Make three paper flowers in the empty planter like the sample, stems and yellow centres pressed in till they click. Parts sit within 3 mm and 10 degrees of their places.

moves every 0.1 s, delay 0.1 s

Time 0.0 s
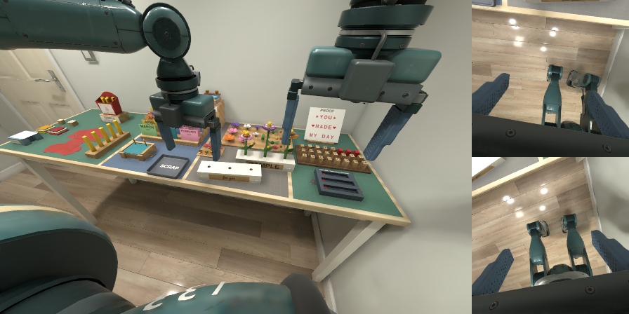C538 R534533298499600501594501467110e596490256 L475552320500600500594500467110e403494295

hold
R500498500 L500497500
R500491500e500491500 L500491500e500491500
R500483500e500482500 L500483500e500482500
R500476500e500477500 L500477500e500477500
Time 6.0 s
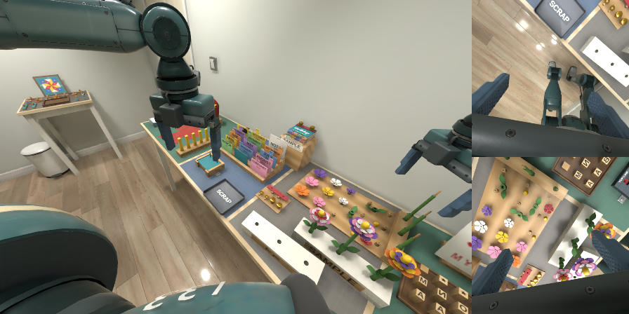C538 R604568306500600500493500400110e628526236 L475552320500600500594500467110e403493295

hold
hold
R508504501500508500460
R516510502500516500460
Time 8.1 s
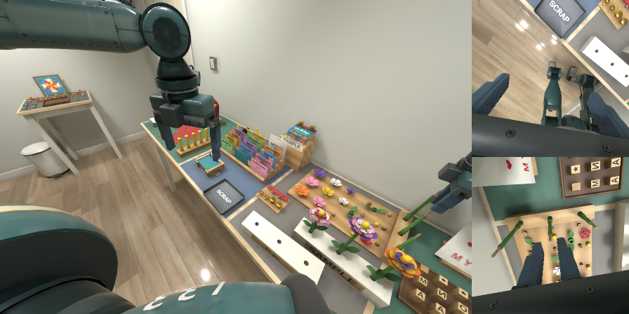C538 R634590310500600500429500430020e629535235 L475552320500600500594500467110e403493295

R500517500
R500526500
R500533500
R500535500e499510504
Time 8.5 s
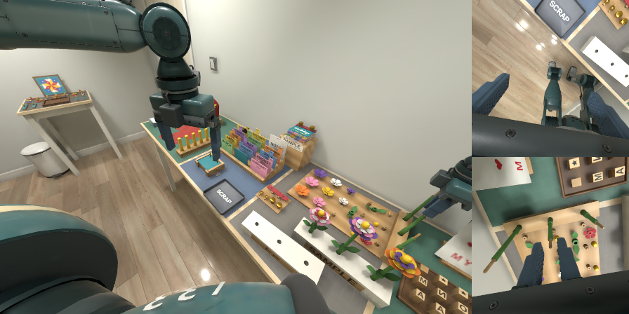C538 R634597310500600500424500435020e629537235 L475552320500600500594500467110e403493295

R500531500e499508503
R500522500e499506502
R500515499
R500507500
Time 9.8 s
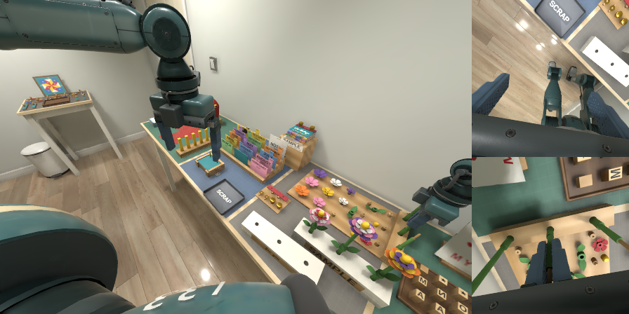C538 R634612310500600500425500434007e628542237 L475552320500600500594500467110e403493295

R499473499
R497459496
R494452492
R488449487
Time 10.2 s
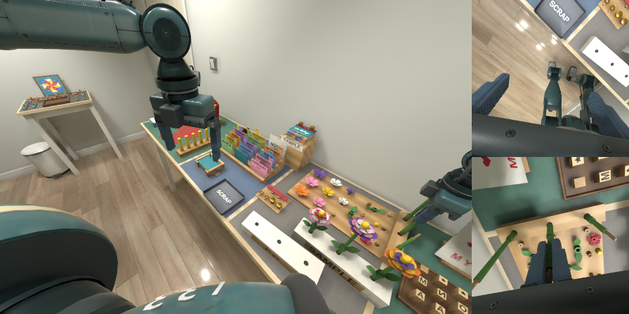C538 R633602309500600501425501434007e629538234 L475552320500600500594500467110e403493295

R483450482
R478454478
R473457476
R468462475499501501500
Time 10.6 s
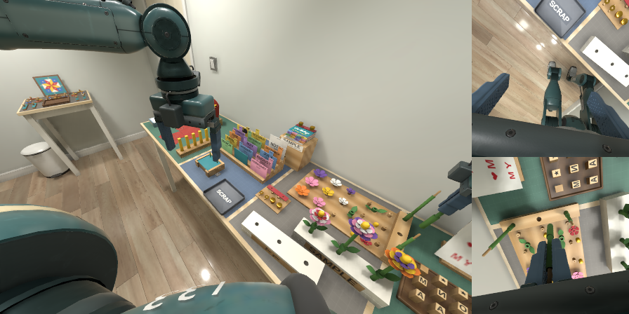C538 R627580302500600501425501434007e631532227 L475552320500600500594500467110e403493295

R464466474499503501500e501488485
R460472475499507500500
R457476477499511500500
R453483480500513501500
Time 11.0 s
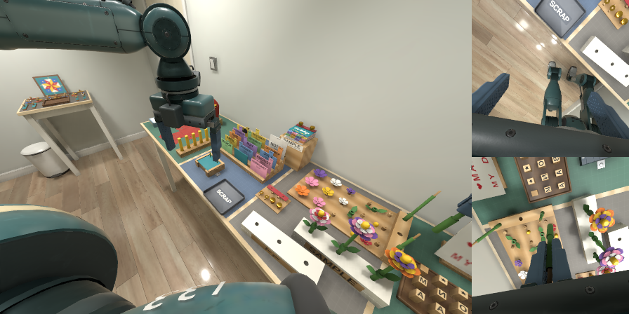C538 R612565291500600501421501438007e631527221 L475552320500600500594500467110e403493295

R450489482500514501500
R448497485499514500500
R447503489499513500500
R447511494500513501500e494490523
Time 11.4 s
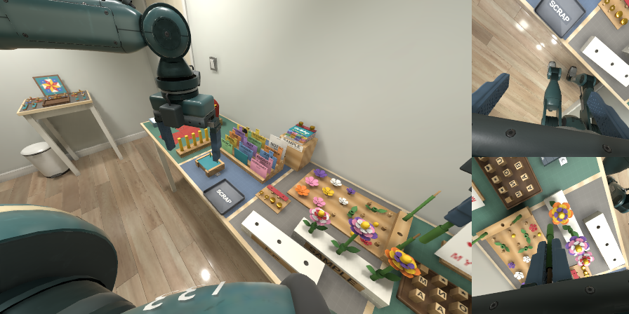C538 R591560283501600501411501455007e631524222 L475552320500600500594500467110e403493295

R448517497500513501500e491490529
R451524500500513501500e489494533
R454529503500513501500
R459534506500514501500
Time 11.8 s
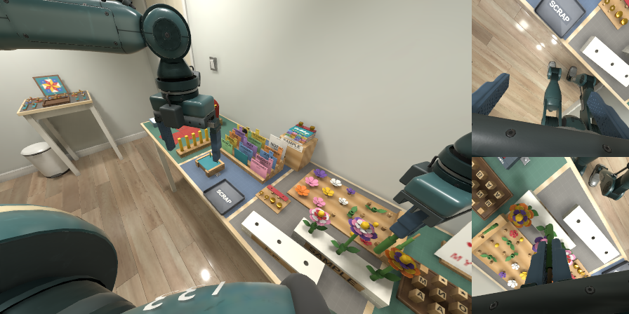C538 R569567281501600500404501473007e627521234 L475552320500600500595500467110e403493295

R463538507500514500500
R470542508500513500500
R477543507501512501500
R486537504501508501500
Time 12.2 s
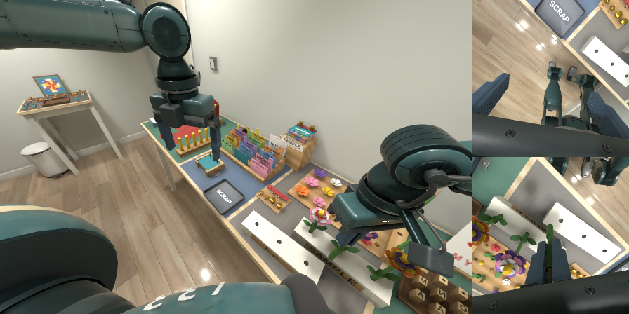C538 R553583284501600500400501492007e620524251 L475552320500600500594500467110e403493295

R493528502e495511510
R498515501
hold
hold
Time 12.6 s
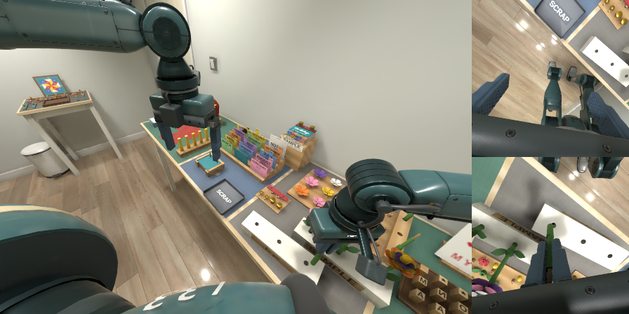C538 R549595285500600500400500499007e618529256 L475552320500600500594500467110e403493295

R500500500
hold
R499505503
R497510505
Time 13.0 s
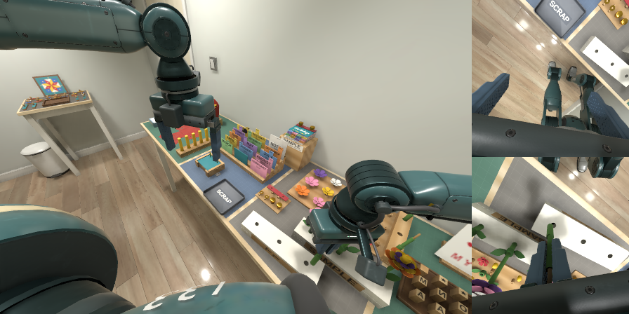C538 R549596286500600501400500499007e618529256 L475552320500600500594500467110e403493295

R497514506
R498515505
R499512503
R499507501
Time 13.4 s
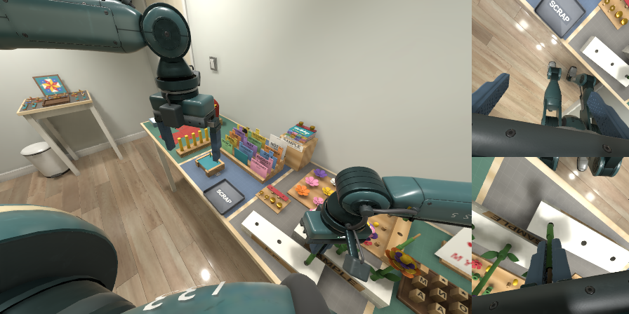C538 R548602288500600500400500499007e616532258 L475552320500600500594500467110e403493295

R499505500
R500507499
R501508500
R500508500
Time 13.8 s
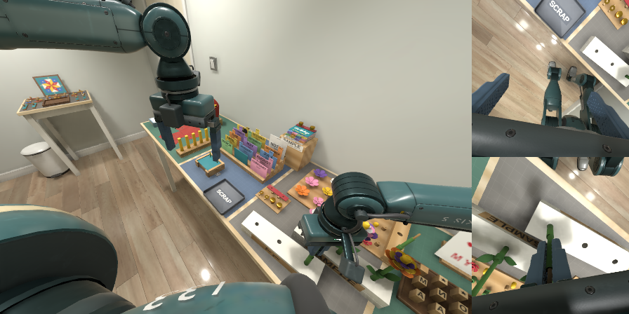C538 R548604288500600500400500499007e616534259 L475552320500600500594500467110e403493295

R500505500
hold
hold
hold
R500505500
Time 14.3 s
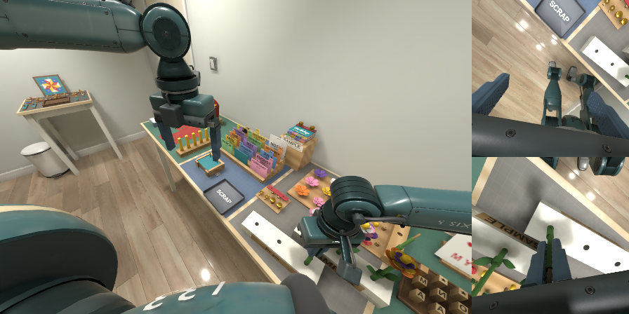C538 R548606288500600500400500499007e616535259 L475552320500600500594500467110e403493295

R500510500
R500511500
R500510500
R500511500
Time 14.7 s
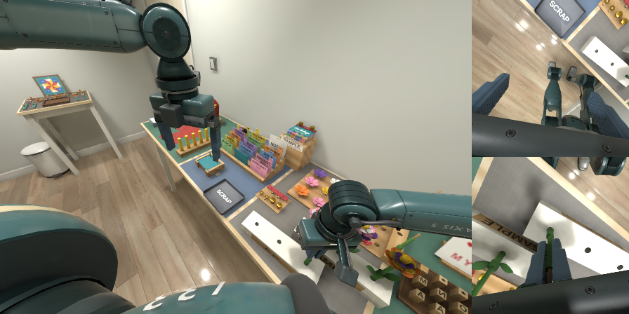C538 R548609288500600500400500499007e616537259 L475552320500600500594500467110e403493295

R500514500
R500517500
R501519499
R501519499
R501518499
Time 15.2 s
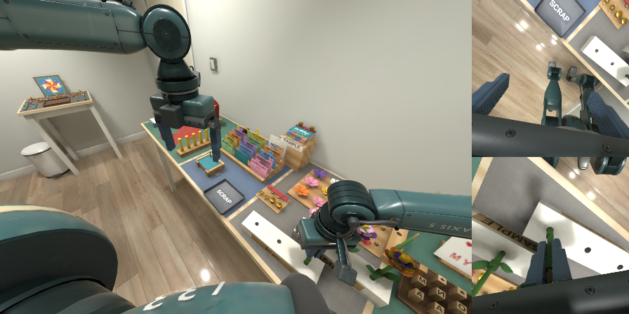C538 R548609289500600501400500499007e616537260 L475552320500600500594500467110e404494295

R500513499
R500509499
R500507499
hold
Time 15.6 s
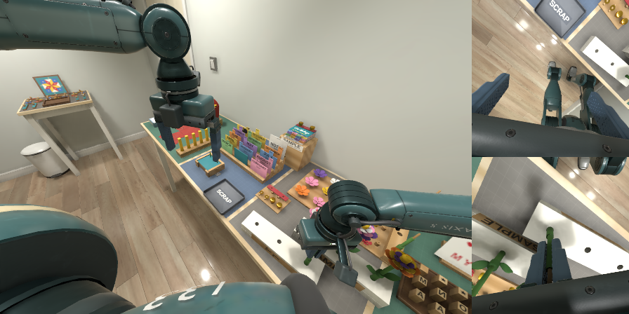C538 R548609288500600501400500499007e616537260 L475552320500600500595500467110e403494295

hold
hold
R500504499499500500509e499499501
R500501499e499498501
R500497499e500497500
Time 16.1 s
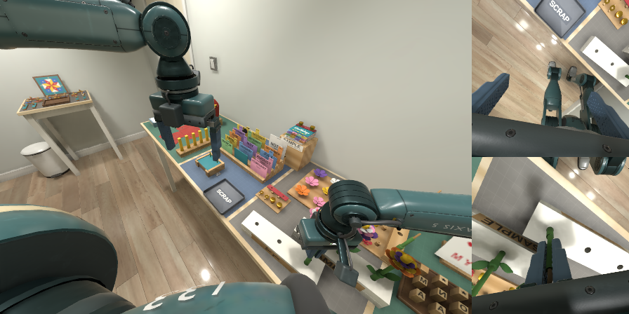C538 R548609288500600501400500499007e616536259 L475552320500600500594500467110e403493295

R500494500500500500509e500494500
R500493500500500500509e501495499
R500496500500500500509
hold
